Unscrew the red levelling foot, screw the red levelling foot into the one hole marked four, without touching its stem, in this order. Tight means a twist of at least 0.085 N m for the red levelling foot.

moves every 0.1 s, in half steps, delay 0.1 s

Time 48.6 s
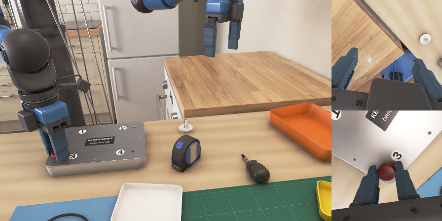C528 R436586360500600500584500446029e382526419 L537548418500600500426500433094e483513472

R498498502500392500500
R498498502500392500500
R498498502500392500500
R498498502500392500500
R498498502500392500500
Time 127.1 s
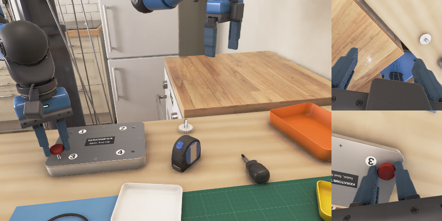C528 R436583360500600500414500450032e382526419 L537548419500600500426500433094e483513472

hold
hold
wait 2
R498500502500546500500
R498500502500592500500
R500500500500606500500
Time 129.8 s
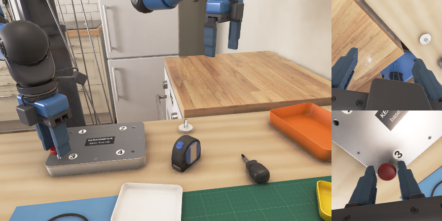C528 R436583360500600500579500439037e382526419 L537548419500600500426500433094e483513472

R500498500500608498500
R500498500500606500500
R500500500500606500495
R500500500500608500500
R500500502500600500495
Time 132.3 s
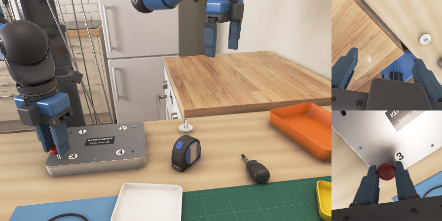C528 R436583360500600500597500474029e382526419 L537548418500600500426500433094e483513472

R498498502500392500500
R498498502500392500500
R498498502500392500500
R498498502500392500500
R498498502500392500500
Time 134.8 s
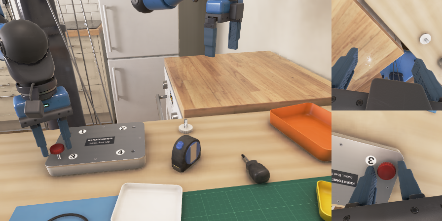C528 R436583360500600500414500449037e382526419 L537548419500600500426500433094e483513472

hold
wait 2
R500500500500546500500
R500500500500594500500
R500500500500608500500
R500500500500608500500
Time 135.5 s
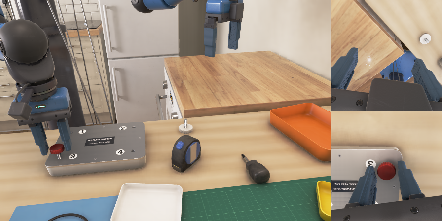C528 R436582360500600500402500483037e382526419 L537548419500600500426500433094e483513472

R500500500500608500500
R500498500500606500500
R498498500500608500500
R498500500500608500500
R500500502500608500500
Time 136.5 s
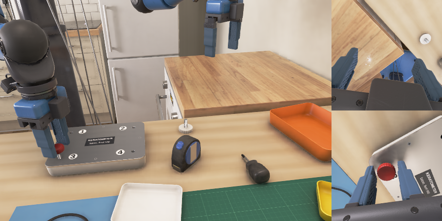C528 R436583360500600500533500594037e382526419 L537548419500600500426500433094e483513472

R500500500500608500500
R498500500502608500500
R498498500500608500500
R500498500500608500500
R500500502500608500500
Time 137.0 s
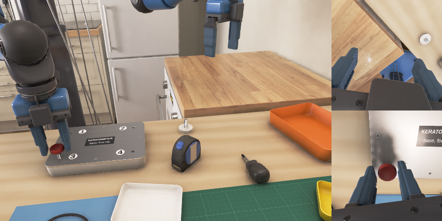C528 R436583360500600500598500518037e382526419 L537548419500600500426500433094e483513472

R500500500500608500500
R500500500500608500500
R500500500500608500500
R500500500500606500500
R500498500500608500500
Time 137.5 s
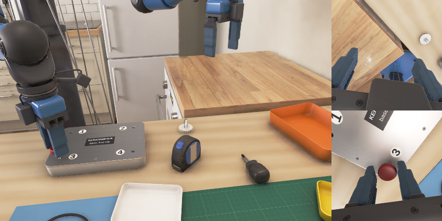C528 R436583360500600500565501424037e382526419 L537548419500600500426500433094e483513472

R500498500498608500500
R500500500498608500495
R500500500500608500500
R498500500500600500495
R500500500500560500495
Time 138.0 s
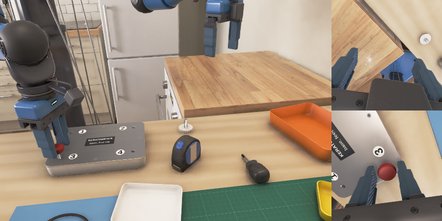C528 R436583360500600500467500406032e382526419 L537548419500600500426500433094e483513472

R500500500500520500500
R500500500500504498495
hold
R500498500500498500495
hold
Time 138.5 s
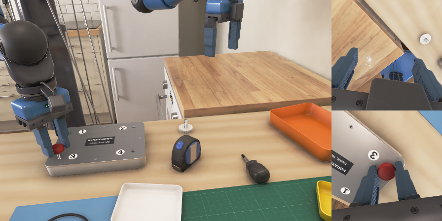C528 R436583360500600500442500418029e382526419 L537548419500600500426500433094e483513472

R500498500500500500504
hold
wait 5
R502498500500454500500
R502498500500406500500
R500498500500392500500
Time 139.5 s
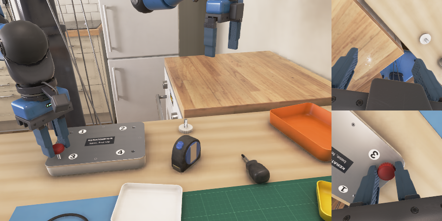C528 R436583360500600500455500411029e382526419 L537548419500600500426500433094e483513472

R500498500500392500500
R500498500500394500500
R500498502500392500500
R500498502500392500500
R500498502500392500500
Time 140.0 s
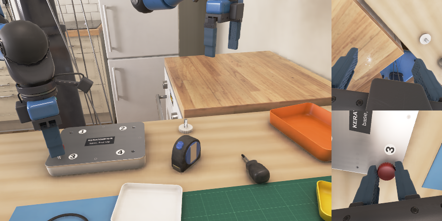C528 R436583360500600500555500416029e382526419 L537548418500600500426500433094e483513472

R500498502500392500500
R500498502500392500500
R500498502500392500500
R500498502500392500500
R500498502500392500500
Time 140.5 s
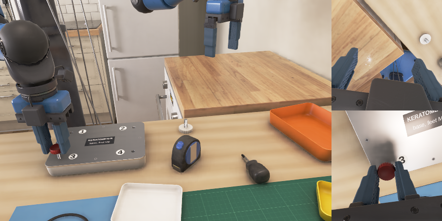C528 R436583360500600500600500505029e382526419 L537548418500600500426500433094e483513472

R498496502500392500500
R498496502500392500500
R498496502500394502500
R498496502500394502500
R498496502500392500500
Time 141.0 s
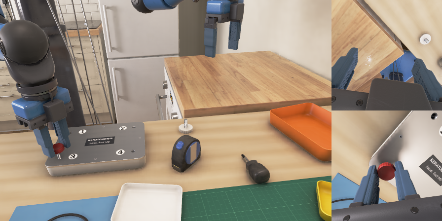C528 R436583360500600500546500589029e382526419 L537548418500600500426500433094e483513472

R498496500500392500500
R498496500500392500500
R498496500500392500500
R498496500500392500500
R498496500500392500500
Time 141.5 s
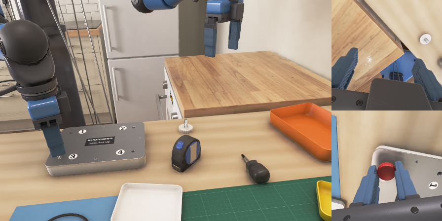C528 R436583360500600500446500584029e382526419 L537548419500600500426500433094e483513472

R498496500500392500500
R498496500500392500500
R500496500500392500500
R500496498500392500500
R500496498500400500510
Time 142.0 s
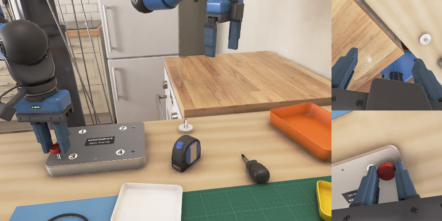C528 R436583360500600501400500495029e382526419 L537548419500600500426500433094e483513472

R500496498498440500508
R500496500498480500500
hold
hold
hold
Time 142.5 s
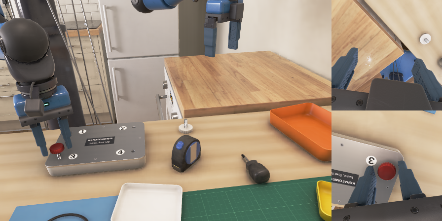C528 R436582360500600500414500449037e382526419 L537548419500600500426500433094e483513472

hold
hold
R500500500
hold
R500502500
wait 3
R500498500500546500500
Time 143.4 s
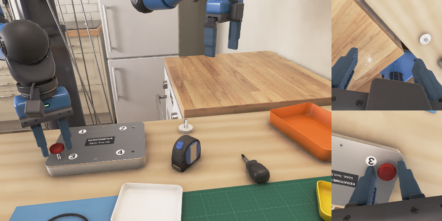C528 R436583360500600500414500450037e382526419 L537548419500600500426500433094e483513472

R500498500500592500500
R500500500500606498500
R498500500500608498500
R498500500500608500500
R500500500500608500500
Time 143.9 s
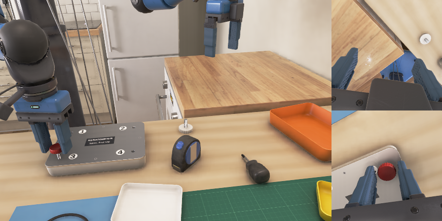C528 R436582360500600500403500524037e382526419 L537548419500600500426500433094e483513472

R500500500500608500500
R500498500500608500500
R500498500500608500500
R500500500500608500500
R500500500502608500500
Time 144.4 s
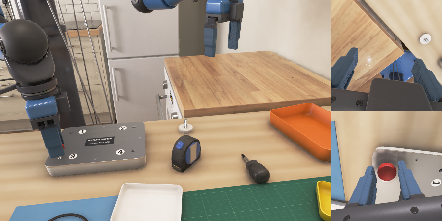C528 R436582360500600500472500596037e382526419 L537548419500600500426500433094e483513472

R500498500502608500500
R498498500500608500500
R500500500500608500500
R500500502500608500500
R500500502500608500500
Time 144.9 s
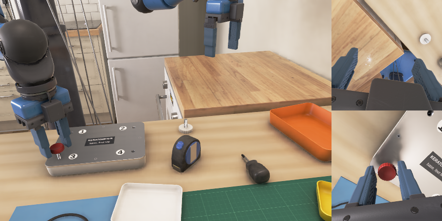C528 R436582360500600500569500572037e382526419 L537548419500600500426500433094e483513472

R500500500500606500500
R500500500500606500500
R498498500500608500500
R498498500500608500500
R500500500500608500500
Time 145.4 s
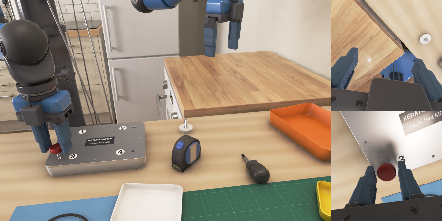C528 R436582360500600500597500477037e382526419 L537548419500600500426500433094e483513472

R500500500500608500500
R500498500500608500500
R500498500500608500500
R500500500500608500500
R500500500500608500495
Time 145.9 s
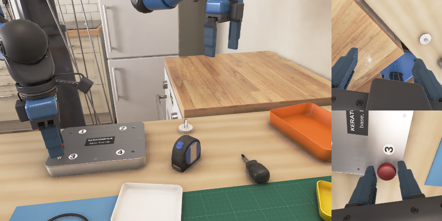C528 R436582360500600500529500404037e382526419 L537548419500600500426500433094e483513472

R500500500500608500500
R500500500498600500495
R500498500498560500495
R500498502500520500500
hold
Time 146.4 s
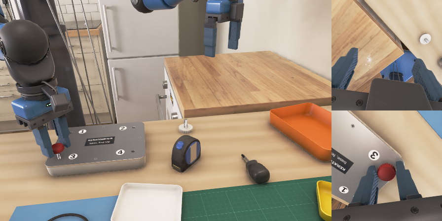C528 R436582360500600500444500417032e382526419 L537548419500600500426500433094e483513472

hold
hold
R498500500500500500495
hold
R500500500500500500495
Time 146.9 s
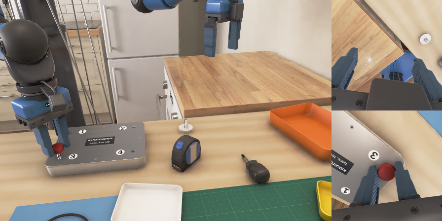C528 R436582360500600500442500418029e382526419 L537548419500600500426500433094e483513472

hold
R500500500500500500504
R500500500500474500500
R500500500500430500500
R500500500500402500500
R500500500500394500500
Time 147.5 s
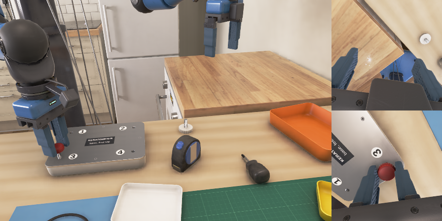C528 R436582360500600500474500403029e382526419 L537548419500600500426500433094e483513472

R498500500500392500500
R498500500500392500500
R500500500500392500500
R500500500500392500500
R500500500500392500500
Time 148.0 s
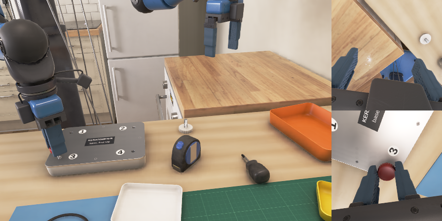C528 R436582360500600500571500429029e382526419 L537548419500600500426500433094e483513472

R500500500500392500500
R500500500500392500500
R500500500500392500500
R500500500500392500500
R500500500500392500500
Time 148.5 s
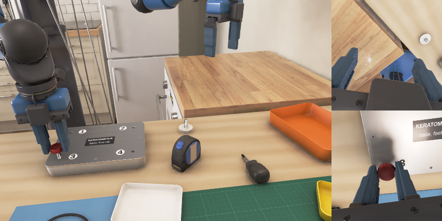C528 R436582360500600500597500526029e382526419 L537548419500600500426500433094e483513472

R500500500500392500500
R500500500500392500500
R500500500500392500500
R500500500500394500500
R500500500500392500500
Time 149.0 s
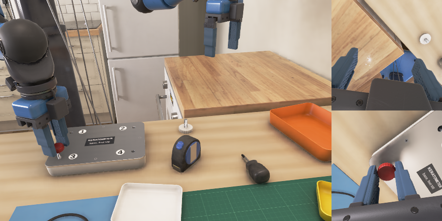C528 R436582360500600500526500597029e382526419 L537548419500600500426500433094e483513472

R500500500500392500500
R500500500500392500500
R500500500500392500500
R500500500500392500500
R500500500500392500500
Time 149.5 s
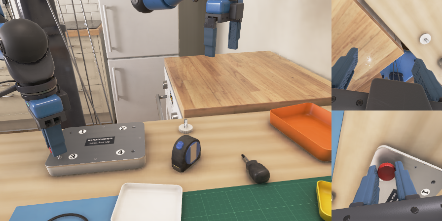C528 R436582360500600500430500571029e382526419 L537548419500600500426500433094e483513472

R500500500500392500500
R500500500500392500500
R500500500500392500500
R500500500500392500500
R500500500500418500510
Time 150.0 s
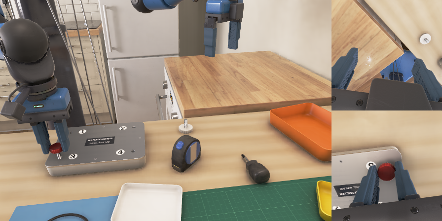C528 R436582360500600500403500475029e382526419 L537548419500600500426500433094e483513472

R500500500500462500508
hold
hold
hold
hold
hold
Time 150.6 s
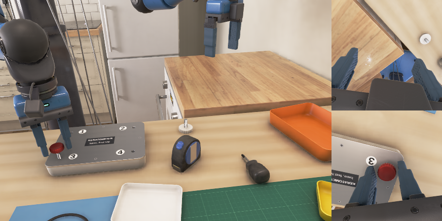C528 R436582360500600500414500450037e382526419 L537548419500600500426500433094e483513472

hold
R498498500500546500500
R498498500500592500500
R500500500500606500500
R500500500500608500500
R500500500500608500500
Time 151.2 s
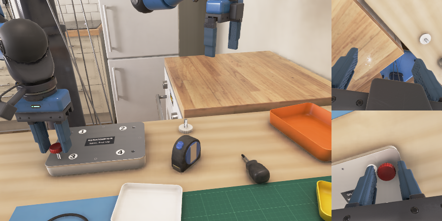C528 R436582360500600500401500513037e382526419 L537548419500600500426500433094e483513472

R500500502500608500500
R500500502500608500500
R500498500500608500500
R500498500500608500500
R500500500500608500500
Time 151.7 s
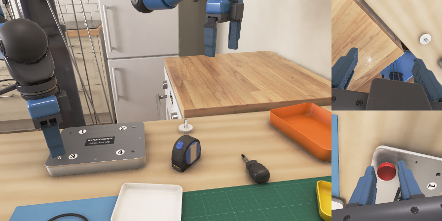C528 R436582360500600500462500593037e382526419 L537548419500600500426500433094e483513472

R498500500500608500500
R498500500500608500500
R500500500500606500500
R500500500500606500500
R500498500500608500500
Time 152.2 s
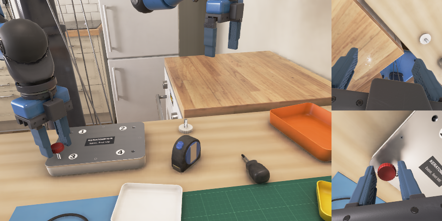C528 R436582360500600500561500579037e382526419 L537548419500600500426500433094e483513472

R500498500500608500500
R500500500500608500500
R500500502500608500500
R500500502500608500500
R498500500500608500500
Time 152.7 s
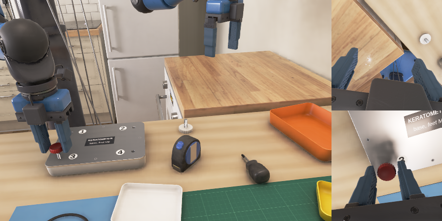C528 R436582360500600500599500487037e382526419 L537548419500600500426500433094e483513472

R500498500500608500500
R500498500500608498500
R500500500500608498500
R498500500500608500500
R500500500500608500500
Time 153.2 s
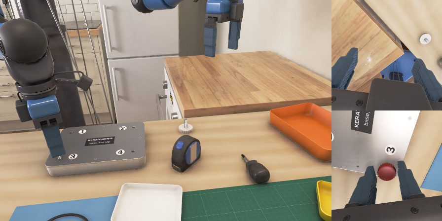C528 R436582360500600500538500408037e382526419 L537548419500600500426500433094e483513472

R500500500500606500495
R500500500500606500500
R500498500500600500495
R500498500500562500500
R500500500500520500495
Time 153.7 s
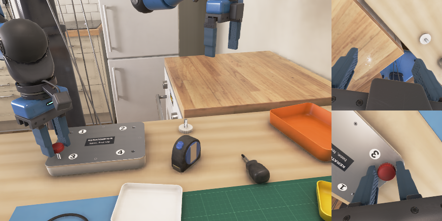C528 R436582360500600500446500416032e382526419 L537548419500600500426500433094e483513472

hold
R498500500500500500495
hold
R498500500500500500495
hold
R500500500500500500504
hold
R498500500500492500500
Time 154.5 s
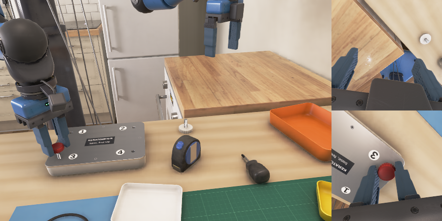C528 R436582360500600500442500418029e382526419 L537548419500600500426500433094e483513472

R498500500500454500500
R498500500500412500500
R498500500500394500500
R498500500500392500500
R498500500500392500500
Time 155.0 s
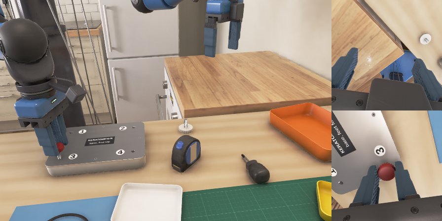C528 R436582360500600500495500400029e382526419 L537548419500600500426500433094e483513472

R500500500500392500500
R500500500500392500500
R498500500500394500500
R498500500500392500500
R500500500500392500500
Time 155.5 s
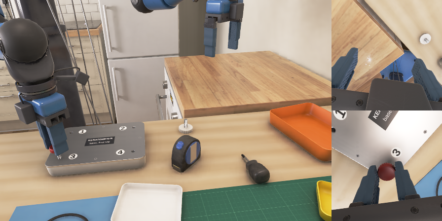C528 R436582360500600500584500445029e382526419 L537548419500600500426500433094e483513472

R500500500500392500500
R500500500500392500500
R500500500500392500500
R500500500500392500500
R500500500500394500500
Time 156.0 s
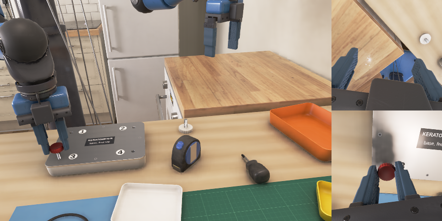C528 R436582360500600500589500546029e382526419 L537548419500600500426500433094e483513472

R500500500500394500500
R500500500500392500500
R500500500500392500500
R500500500500392500500
R500500500500392500500
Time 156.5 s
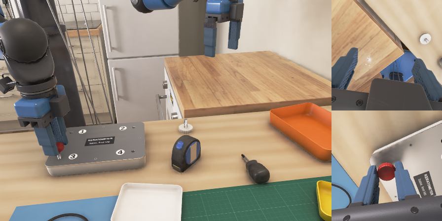C528 R436582360500600500506500600029e382526419 L537548419500600500426500433094e483513472

R500500500500392500500
R500500500500392500500
R500500500500392500500
R500500500500392500500
R500500500500392500500
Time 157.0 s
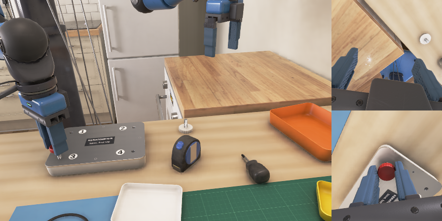C528 R436582360500600500417500555029e382526419 L537548419500600500426500433094e483513472

R500500500500392500500
R500500500500392500500
R500500500500400500510
R498500500500438500508
R498500500500480500500
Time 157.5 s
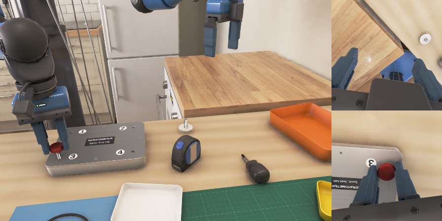C528 R436582360500600500410500457029e382526419 L537548419500600500426500433094e483513472

hold
hold
hold
hold
hold
R502498502500546500500
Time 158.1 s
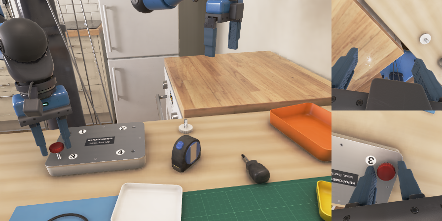C528 R436582360500600500414500450037e382526419 L537548419500600500426500433094e483513472

R500498500500592500500
R500500500500606500500
R500500500500608500500
R500500500500608500500
R500498500500608500500
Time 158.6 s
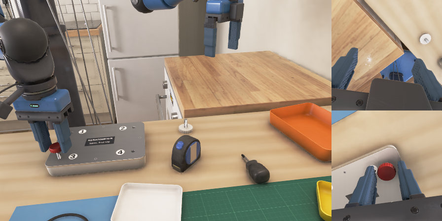C528 R436582360500600500403500524037e382526419 L537548419500600500426500433094e483513472

R500498500500608500500
R500500500500608500500
R500500500500608500500
R500500500500608500500
R500500500500608500500
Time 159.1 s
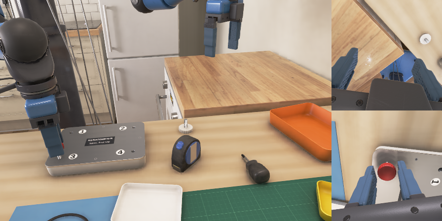C528 R436582360500600500472500596037e382526419 L537548419500600500426500433094e483513472

R498500502500606500500
R498498502500606500500
R500498500500608500500
R500500500500608500500
R500500500500608500500
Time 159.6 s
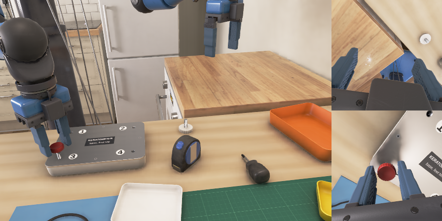C528 R436582360500600500569500573037e382526419 L537548419500600500426500433094e483513472

R500500500500608500500
R500500500500608500500
R500500500500608500500
R500498500500608500500
R500498500500608500500
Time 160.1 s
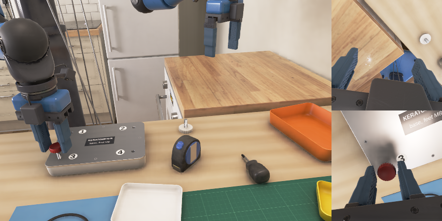C528 R436582360500600500597500477037e382526419 L537548419500600500426500433094e483513472

R500498500500608498500
R498500500500608500500
R498500500500608500500
R500500500498608500500
R500500502500608500495
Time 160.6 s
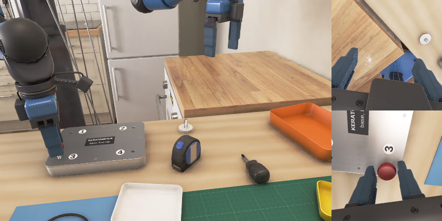C528 R436582360500600500529500404037e382526419 L537548419500600500426500433094e483513472

R500500502500608500500
R500500500500600500495
R500498500500560500500
R500498500500520500495
hold
